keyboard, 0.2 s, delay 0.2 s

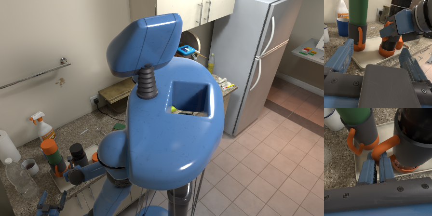R -543 1166 800, -49 62 61, 78 0 62, 12. L -569 1146 638, -2 0 100, 100 0 2, 94. Base. Camera 2167, 0 65 76, 100 0 0

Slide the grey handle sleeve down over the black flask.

R> f14 x12
